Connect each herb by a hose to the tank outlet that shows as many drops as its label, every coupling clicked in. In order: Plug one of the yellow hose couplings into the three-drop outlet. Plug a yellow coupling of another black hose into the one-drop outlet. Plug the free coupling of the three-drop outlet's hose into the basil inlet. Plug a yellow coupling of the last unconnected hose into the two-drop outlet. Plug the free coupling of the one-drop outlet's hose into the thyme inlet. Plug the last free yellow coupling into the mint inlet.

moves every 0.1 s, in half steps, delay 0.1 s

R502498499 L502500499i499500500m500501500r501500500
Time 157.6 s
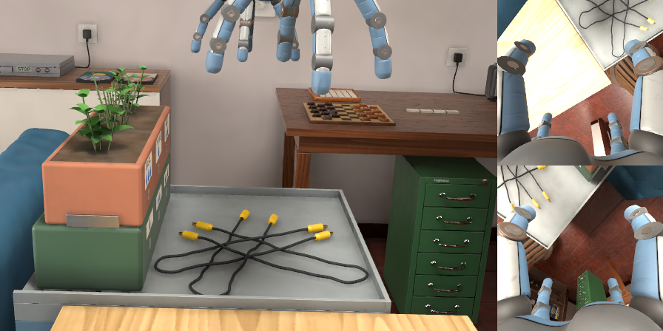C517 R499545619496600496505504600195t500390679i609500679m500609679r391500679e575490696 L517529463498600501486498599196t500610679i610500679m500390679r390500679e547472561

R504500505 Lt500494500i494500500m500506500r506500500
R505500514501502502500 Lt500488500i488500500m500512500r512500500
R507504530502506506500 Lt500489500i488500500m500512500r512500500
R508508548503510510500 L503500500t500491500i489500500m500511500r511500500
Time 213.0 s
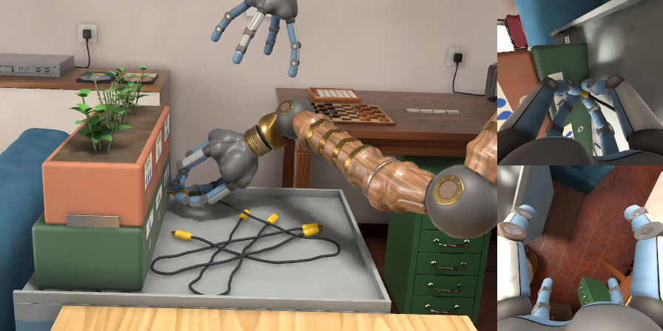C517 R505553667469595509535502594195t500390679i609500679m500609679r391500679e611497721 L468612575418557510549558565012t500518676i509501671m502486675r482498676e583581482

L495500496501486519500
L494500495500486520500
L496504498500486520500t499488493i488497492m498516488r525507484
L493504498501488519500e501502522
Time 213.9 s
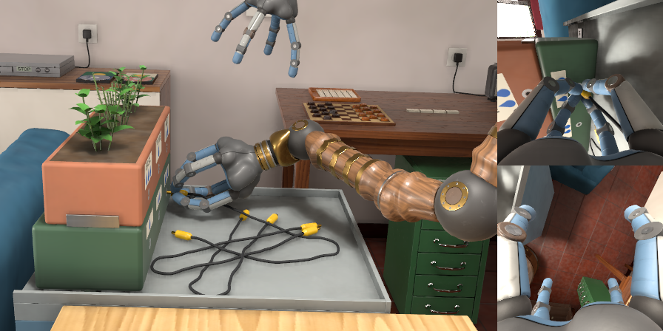C517 R505553667469595509535502594195t500390679i609500679m500609679r391500679e611497721 L467612575409541500529565571009t500518676i508502671m498489672r483497675e588584488

L492498493
L488498491
L487498489
L487496489t499488493i489494493r524507484
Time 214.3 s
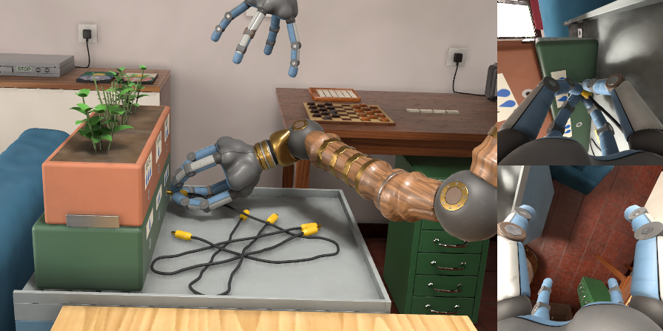C517 R505553667469595509535502594195t500390679i609500679m500609679r391500679e611497721 L466612575409541500529565571009t500518677i508502671m499490672r483497675e588584488

L488498491
L491498492
hold
hold
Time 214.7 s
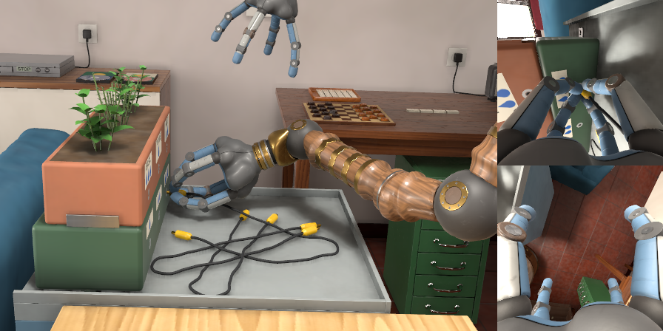C517 R505553667469595509535502594195t500390679i609500679m500609679r391500679e611497721 L466612575409541500529565571008t500518677i509502671m499491672r483498675e587584488

L488498491t499487493i488492493m501513491r524508484
L487498489
L486498491
L485498489
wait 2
L493498490t499490495i491496495m501510494r519504489
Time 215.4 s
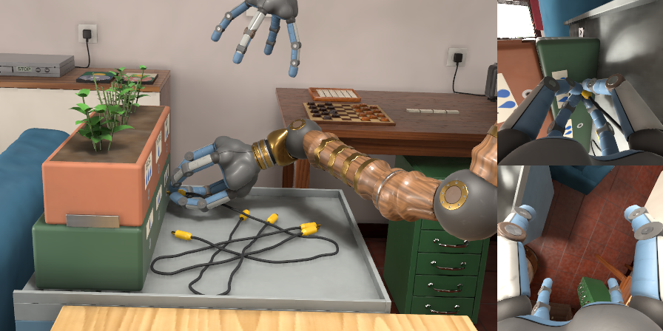C517 R505553667469595509535502594195t500390679i609500679m500609679r391500679e610497721 L465612575409541500529565571008t500519677i509502671m499491672r483498675e587584487

L499498488t500497498i497498498m500503498r507502497
L500498490t500501500i501500500m500499500r499500500
L501498492t500501500m500499500
L512502496499498506500t500501500i502499500m500498500r498500500
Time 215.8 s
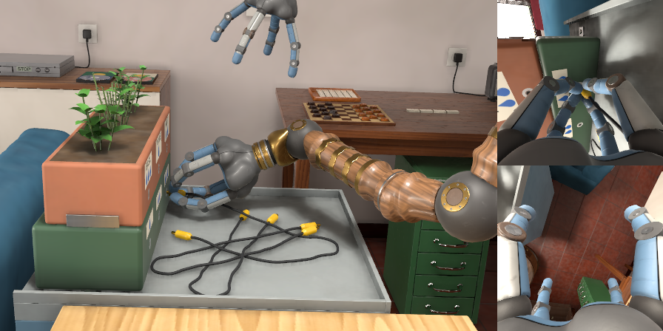C517 R504553667469595509535502594195t500390679i609500679m500609679r391500679e610497721 L466611574409541500529565571012t500521677i510503671m498490672r482497676e588584487

L527506500499498508500t500501499i502499500m500498500r498500500e520512503
L538508502500500510500t500501499m500498500e528514501
L537506503502500509500t500502502i512498507m502491507r497503503e528514501
L524504502t500504502m502493507r499503503
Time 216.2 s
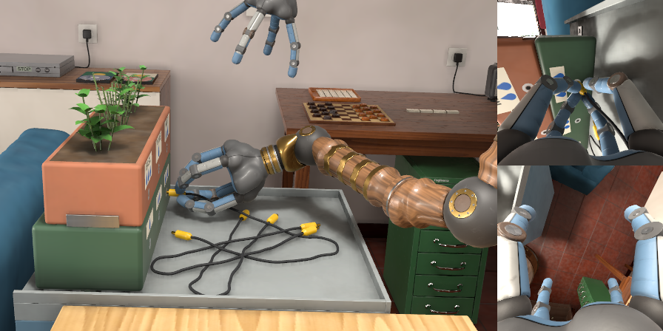C517 R504553667469595509535502594195t500390679i609500679m500609679r391500679e610497721 L471613574406535499524566571016t500522677i513502672m498487672r480497676e595587487

L510500500m501495505r500502502
L503500498498500501500m500502501r504500500
L504500499i502500500m500505500r505500500
L506498498m500505500
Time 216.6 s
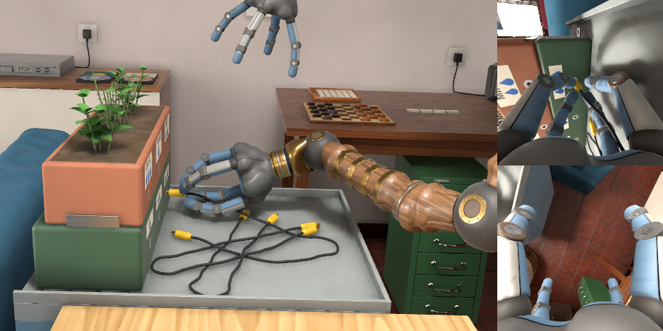C517 R504553667469595509535502594195t500390679i609500679m500609679r391500679e611497721 L473613575406534499524567570024t500526679i524500679m500482679r480500679e596588487

Lm500505500r505500500
L505498496r505500500
Lt500499500i499500500m500501499r501500499
L504498499t500488495i484500492m500516490r515500491
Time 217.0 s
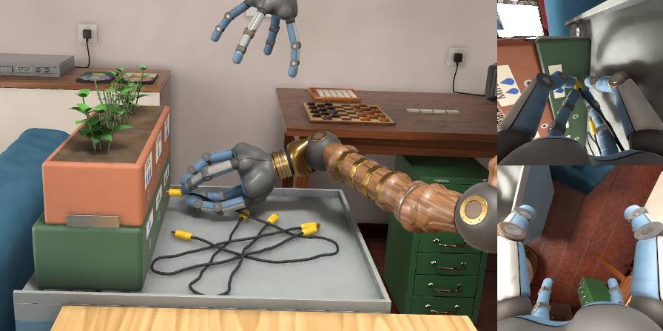C517 R505553667469595509535502594195t500390679i609500679m500609679r391500679e611497721 L474613575406534499523567570020t500526679i525500679m500487679r485500679e597588487

L504498499t500483491i476500487m500523484r522500485
Lt500486492m500521486r520500487
Lt500497498i493500496m499512493r511498493
L497500500t500502502i500499501m499506498r505498498
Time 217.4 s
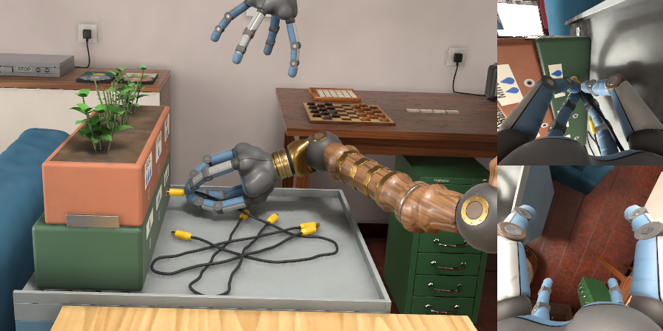C517 R504553667469595509535502594195t500390679i609500679m500609679r391500679e611497721 L474613574406534499523567570003t500515674i512501673m501493675r491502675e597588487

L487498499t500504503i504499503m499502500r501498500
L480498500
L474500499t500501501i501498501m499504498r503498499
L482500499m499504499r504497498
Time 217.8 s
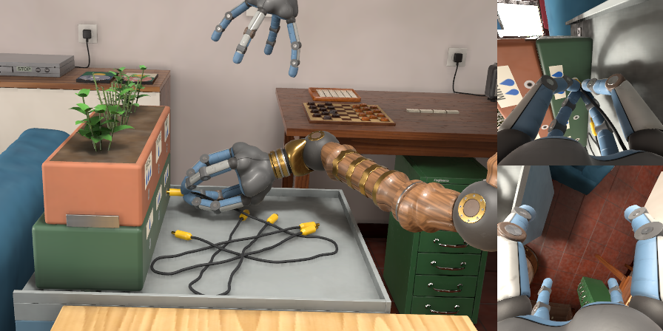C517 R505553667469595509535502594195t500390679i609500679m500609679r391500679e611497721 L472613575406534499523567570007t500519677i516501676m500492676r489503677e594587488

hold
Lt500497499i497500499m500505498r506498497
Lt500496498i496500498m500506497r508498496
L489500495t500495498i495500498m500508496r509498496
L484500492t500494497i494500497m500509495r510498495
